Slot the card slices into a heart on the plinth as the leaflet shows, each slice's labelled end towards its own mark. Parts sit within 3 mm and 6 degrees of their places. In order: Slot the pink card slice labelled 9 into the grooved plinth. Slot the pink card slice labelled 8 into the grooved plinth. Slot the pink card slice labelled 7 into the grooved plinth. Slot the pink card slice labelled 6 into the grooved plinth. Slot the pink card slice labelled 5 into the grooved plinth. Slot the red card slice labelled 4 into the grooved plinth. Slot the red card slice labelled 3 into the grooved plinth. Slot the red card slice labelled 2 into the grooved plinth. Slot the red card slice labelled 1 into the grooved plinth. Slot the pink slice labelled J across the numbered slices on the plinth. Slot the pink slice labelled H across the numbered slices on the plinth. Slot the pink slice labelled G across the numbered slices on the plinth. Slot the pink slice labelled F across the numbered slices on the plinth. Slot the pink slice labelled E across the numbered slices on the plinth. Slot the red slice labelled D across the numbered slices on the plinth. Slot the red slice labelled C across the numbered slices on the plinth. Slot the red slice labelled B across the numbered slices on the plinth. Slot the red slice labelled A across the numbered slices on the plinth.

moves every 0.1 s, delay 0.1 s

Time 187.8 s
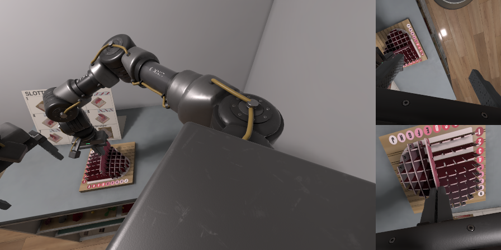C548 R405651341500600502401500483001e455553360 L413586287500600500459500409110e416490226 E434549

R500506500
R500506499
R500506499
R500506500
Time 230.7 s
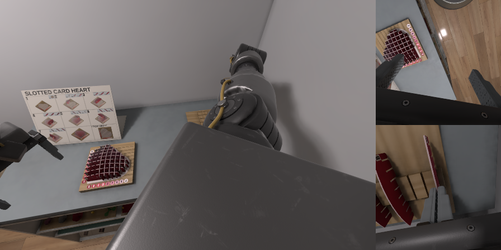C548 R571663444500600500483500599002e551566382 L413586287500600500459500409110e416490226 E434549

R496485499
R493484498
R486483497
R480481496500499500500
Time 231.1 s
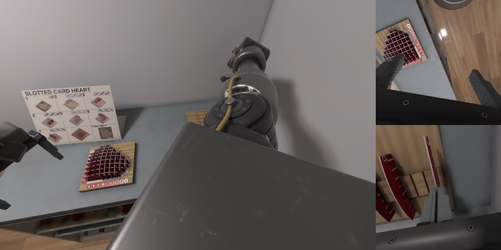C548 R569658444500600500483500599002e552561383 L413586287500600500459500409110e416490226 E434549

R470479494500495500500
R462478491499491500500
R458480488499487500500
R458483486499486500500
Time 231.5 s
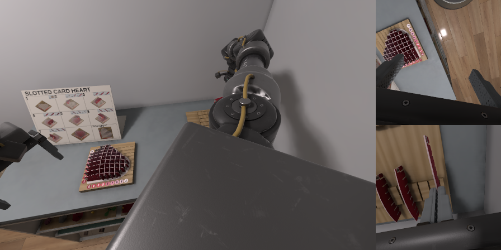C548 R559650442500600501477499597002e554556382 L413586287500600500459500409110e416490226 E434549

R458486483500486500500
R454489479500486500500e512494496
R450492474500486500500e507493497 Le499500501
R449495470499487500500
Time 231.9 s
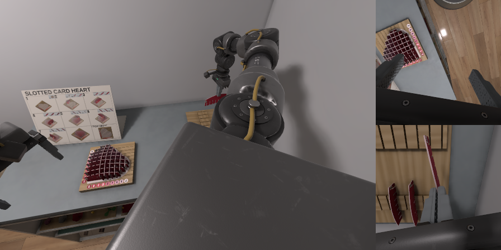C548 R542644435500600501459499591002e559554380 L413586287500600500459500409110e416490226 E434549

R449498468499488500500
R449498468499487501500
R449500467500486501500
R450500467500486501500
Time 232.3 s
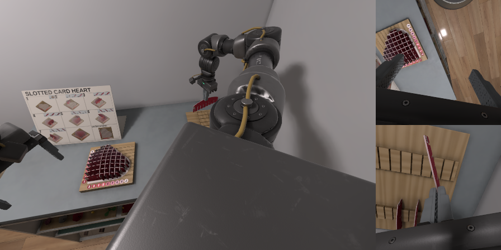C548 R522643423500600500443500582002e559553381 L413586287500600500459500409110e416490226 E434549

R450500468500486500500
R450500467499486500500
R450501467499485500500
R450500467499485500500
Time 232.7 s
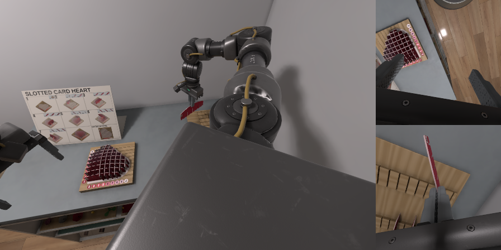C548 R502643411500600501428500570002e552553383 L413586287500600500459500409110e416490226 E434549

R451500467500486500500
R450500467500486500500
R450500467500486500500
R449500467499485500500e455502505
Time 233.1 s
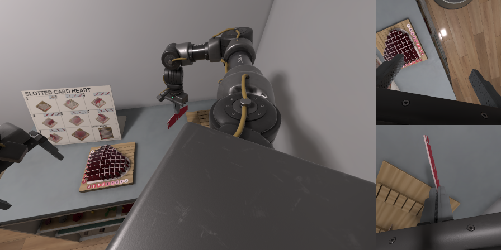C548 R483643398500600501416500555002e538555387 L413586287500600500459500409110e416490226 E434549

R450500467499485501500e452494504
R450500467499485501500e448488501 Le500501500
R451499468500486500500e445489499
R451500468500486500500e445491495
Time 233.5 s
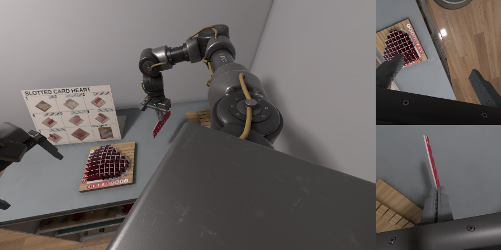C549 R463643385500600500407500536002e519553388 L413586287500600500459500409110e416490226 E434549

R450500467500486500500e444491492
R450500467500486500500e444493488
R450499467500486500500
R450500467500485500500
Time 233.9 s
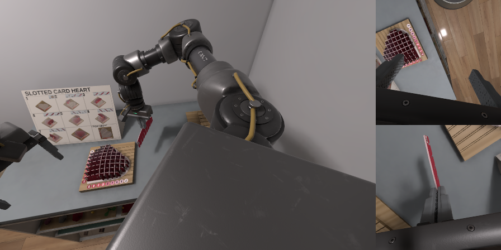C548 R443643372500600500402500518002e497550385 L413586287500600500458500409110e416490226 E434549

R450500467500485501500
R450500467500485501500e448493474
R451500467500486500500e447490469
R450499467500486500500
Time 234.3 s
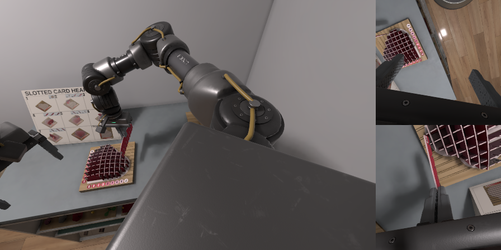C548 R424644359500600500400500498002e476549376 L413586287500600500459500409110e416490226 E434549

R451500467500488500500
R452499468
R458500472
R467500479500500501500
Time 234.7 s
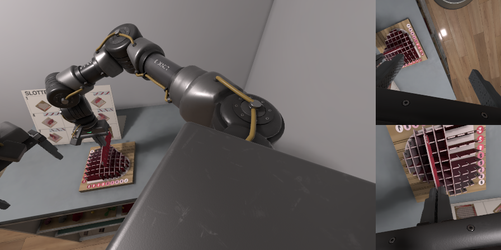C548 R404643347501600500402500482002e457548363 L413586287500600500459500409110e416490226 E434549

R479500486
R491500494
hold
hold
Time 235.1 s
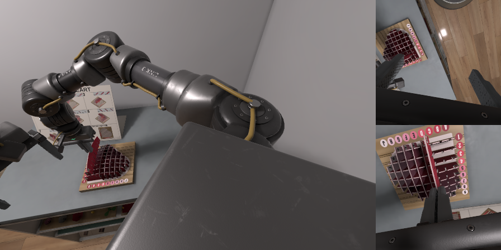C548 R395643340500600500402500482002e449549354 L413586287500600500459500409110e416490226 E434549

R500500500
hold
R499502499
R500504500
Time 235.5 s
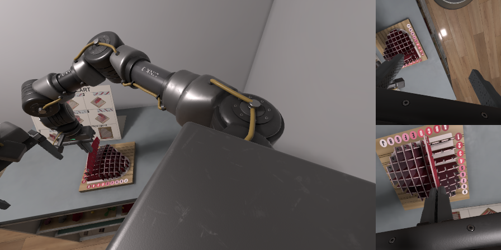C548 R395643340500600500402500482002e449549354 L413586287500600500458500409110e416490226 E434549

R500506501500501500500
R500506501
R500506500
R500506500
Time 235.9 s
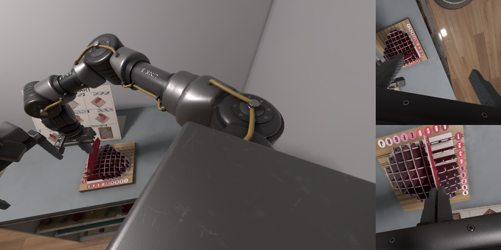C548 R395645340500600500401500483002e449550354 L413586287500600500459500409110e416490226 E434549

R500506500
R500506500
R500506500
R500506500
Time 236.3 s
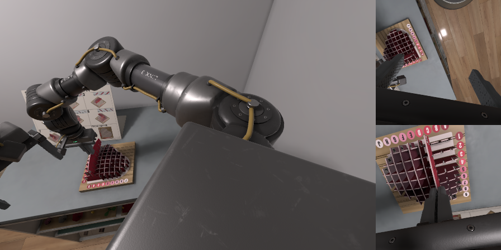C548 R395648341500600500401500483002e448552353 L413586287500600500459500409110e416490226 E434549

R500506500
R500506500
R500506500
R501506500
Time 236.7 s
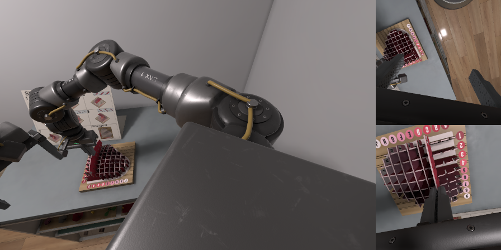C548 R394650341500600500401500483002e448554353 L413586287500600500459500409110e416490226 E434549

R501506499
R500506499
R500506500
R500506500
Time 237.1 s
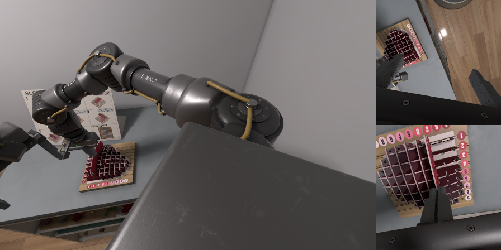C548 R395653340500600500401500483002e448555353 L413586287500600500458500409110e416490226 E434549

R500506500
R500506499
R500506500
R500506500
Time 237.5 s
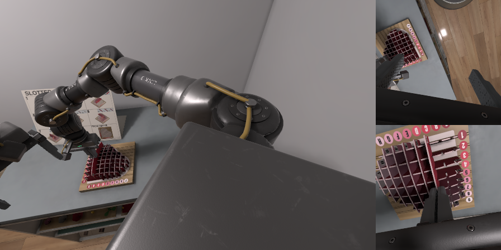C548 R395655341500600500401500483002e448557352 L413586287500600500459500409110e416490226 E434549

R500506500
R500506499
R500506499
R500506500500500500510
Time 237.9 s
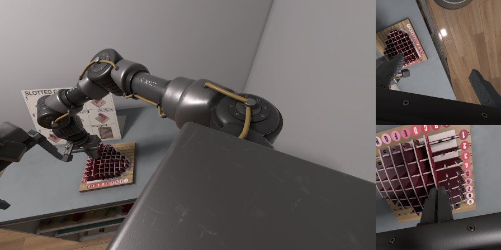C548 R395658340500600500401500483002e447559352 L413586287500600500459500409110e416490226 E434549

R500504500500500500507
hold
hold
hold
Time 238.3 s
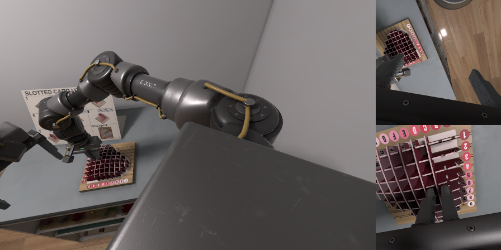C548 R394659340500600500401500483011e447560351 L413586287500600500459500409110e416490226 E434549

hold
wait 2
R501489501500501500500
R505477503500502500500
R520470510500505500500
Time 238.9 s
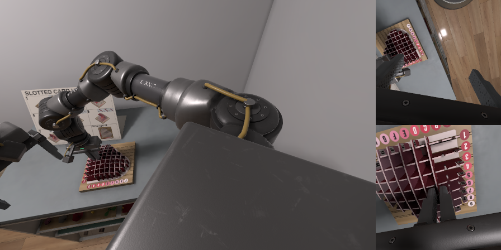C548 R395659340500600500401500484007e447559351 L413586287500600500459500409110e416490226 E434549

R539472517500508500517
R555480526500511500500
R563490530500512500500
R566497532500514500500
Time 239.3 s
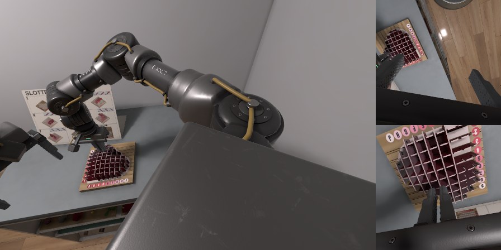C548 R407648347499600500400499493009e459552365 L413586287500600500459500409110e416490226 E434549

R567500532500516499500
R567500531500518499500
R566500530500518499500
R567500531500519500500
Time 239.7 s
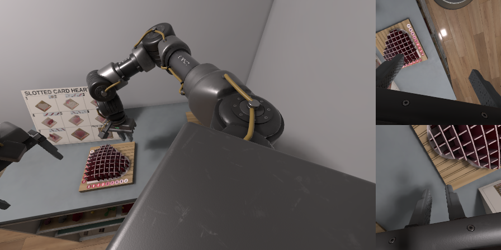C548 R433647359499600500401499514024e483551380 L413586287500600500458500409110e416490226 E434549

R567500531499520500500e571498518 Le500500501
R567500531499520500500
R566500531500520499500
R567500531500521499500
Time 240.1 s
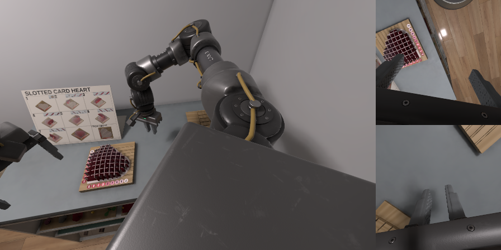C548 R459647371499600500408499540024e511551387 L413586287500600500458500409110e416490226 E434549

R565499531500521500500
R567500531500522500500
R567500531500521499500
R567500531500521499500
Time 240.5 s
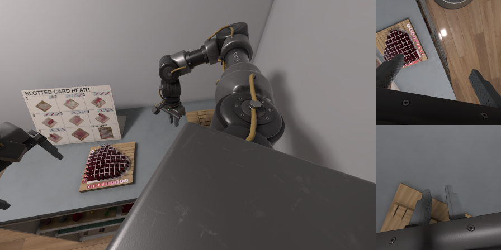C548 R485647384499600500423499564024e541553386 L413586287500600500459500409110e416490226 E434549

R566500531500520500500
R566500531501520500500
R566500530501519499500e546506476
R565500530500518499500e538502478
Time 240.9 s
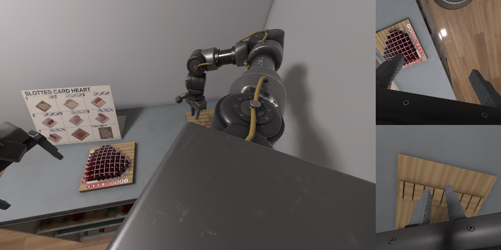C548 R512648396499600500444500583024e564554378 L413586287500600500459500409110e416490226 E434549

R566500531500517500500e532498481
R566500531500516500500e525491483
R566500531501515499500
R562499530501513499500
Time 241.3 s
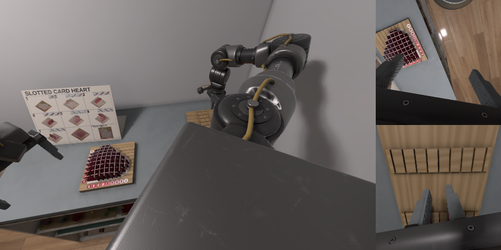C548 R538647408499600499465500594024e578553370 L413586287500600500458500409110e416490226 E434549

R559499528501511499500
R547499522501508500500
R534500516500505500500
R518500509
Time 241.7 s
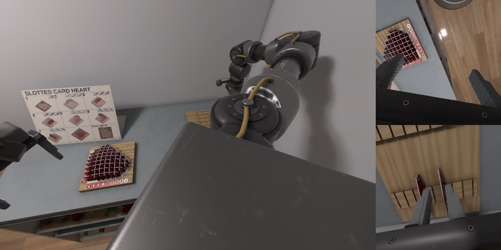C548 R561647419499600500481500598024e581551368 L413586287500600500459500409110e416490226 E434549

hold
hold
hold
hold
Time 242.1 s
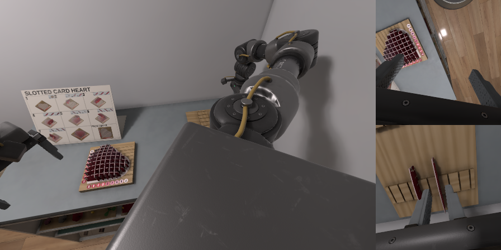C548 R565647421499600500482500598024e580551368 L413586287500600500459500409110e416490226 E434549

hold
R509505500
R518510500
R523516500
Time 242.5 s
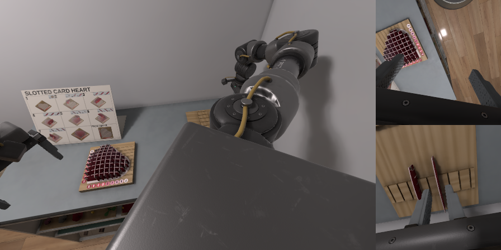C548 R567649421500600500482500598024e580551368 L413586287500600500459500409110e416490226 E434549

R522521500e496501504
R516527501e489499509
R510530500e485500511 Le501498500
R503529500e483505511
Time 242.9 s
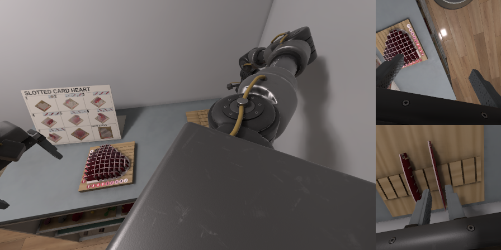C548 R575657422500600499482500598024e578550370 L413585287500600500458500409110e416489226 E434549

R500524500501501500500e486505510
R500516499e491504506
Re498501502
hold
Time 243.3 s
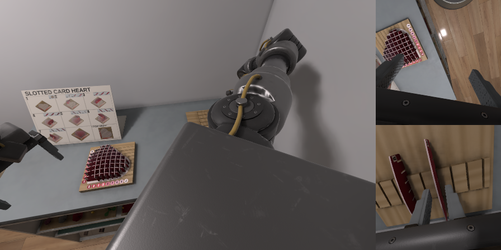C549 R575667421500600500483500599024e572554373 L413586287500600500459500409110e416490226 E434549

R500499500501500500476
hold
hold
hold
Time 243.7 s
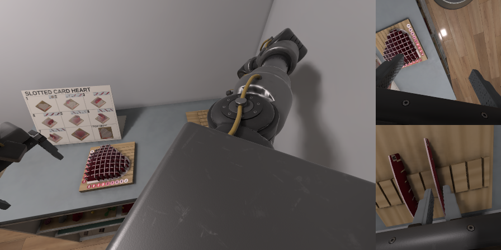C548 R575666422500600500483499599010e572553374 L413586287500600500459500409110e416490226 E434549

hold
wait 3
R500497499
R500495500
R500492500e501493500
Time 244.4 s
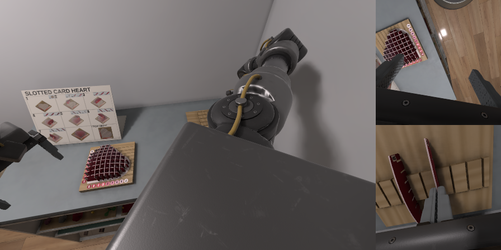C548 R575666422500600500483500599001e573553373 L413586287500600500459500409110e416490226 E434549

R500491500
R499489499
R498488499
R496485499
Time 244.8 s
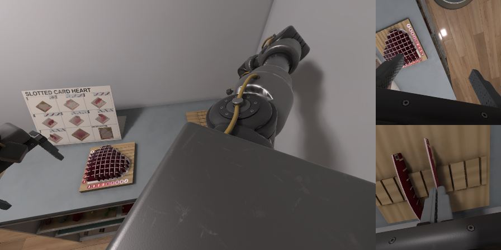C548 R575663422500600500483500599001e573551373 L413587287500600500459500409110e416490226 E434549

R493484498
R487483497
R481482496
R473478496
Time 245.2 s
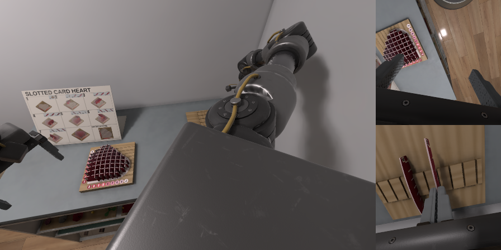C548 R572657421500600501483499599001e576548371 L413586287500600500459500409110e416490226 E434549

R469474494
R467475494
R467480494
R479489496
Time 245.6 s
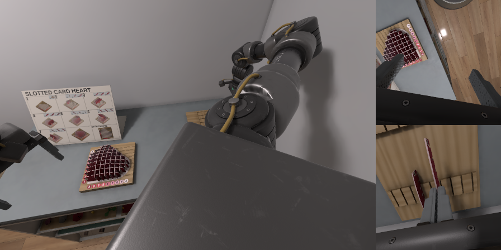C548 R561648419500600501483499599001e578544369 L413587287500600500459500409110e416490226 E434549

R491496498
hold
hold
hold
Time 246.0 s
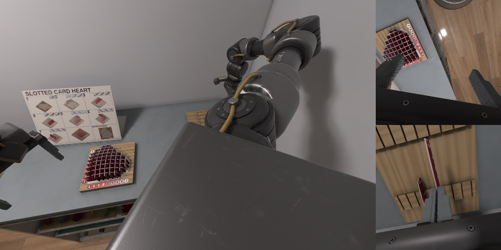C548 R556645418500600501483499599001e578544369 L413587287500600500459500409110e416490226 E434549

B500500505
B500500519
R498499500500499500500 L499500499 B500500538
B500500553
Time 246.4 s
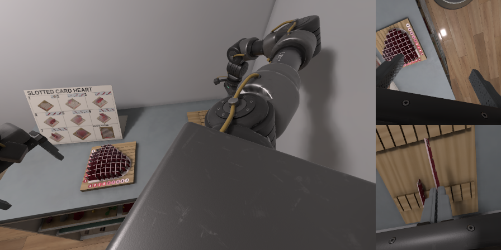C549 R556645418500600500483499599001e577544369 L413586287500600500458500409110e416490226 E434549

B500500556
R498499499 B500500548
B500500531
R503500500
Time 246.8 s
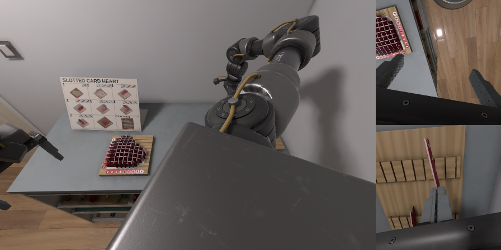C548 R555645418500600500482500598001e578544370 L413587287500600500459500409110e417490226 E434549

R505501500
hold
hold
hold
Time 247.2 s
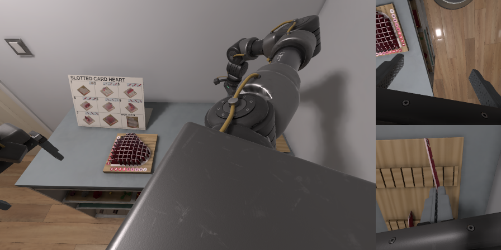C549 R555645418500600500482500598001e577544369 L413586286500600500458500409110e416490226 E434549

hold
hold
hold
hold
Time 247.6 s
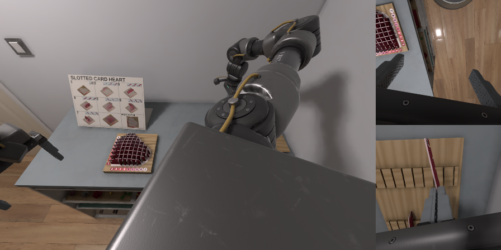C548 R556645418500600500482500598001e578544370 L413587287500600500459500409110e417490226 E434549

hold
hold
R489499495500497500500
R478499490500493500500
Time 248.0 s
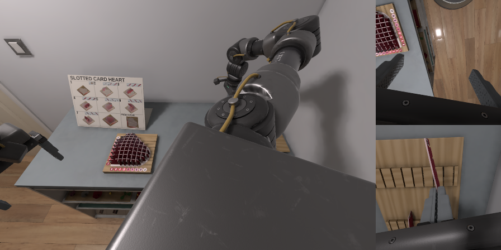C548 R556645418500600500482500598001e578544369 L413586287500600500459500409110e416490226 E434549

R463500484500489500500
R453500480500486500500
R443500477500483500500
R437500475500481500500
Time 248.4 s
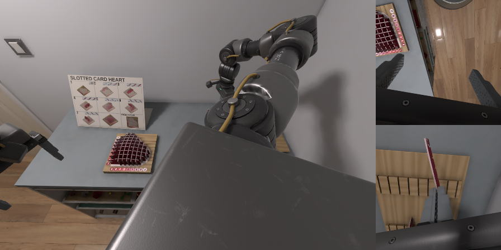C548 R543645413500600500470499595001e576544371 L413586287500600500459500409110e416490226 E434549

R436500474500481500500
R437500474500481500500
R437500473499481500500
R437500473499481500500
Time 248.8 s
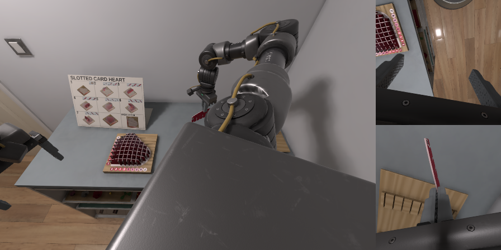C548 R519645403500600501446499584001e566548377 L413587287500600500459500409110e416490226 E434549

R436500474500481500500
R437499474500481500500
R436499474500481500500
R437500474500482500500e442513512
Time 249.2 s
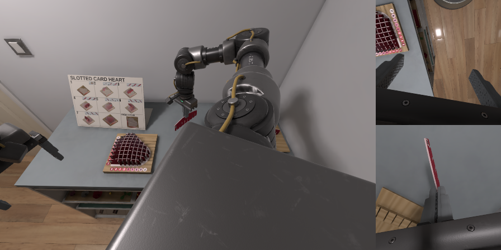C548 R493645392500600500426499567001e549555384 L413586287500600500459500409110e416490226 E434549

R437500473500481500500e439507509
R437499474500481500500e435498506
R436500473500481500500e432491502
R436500474500481500500e428484497
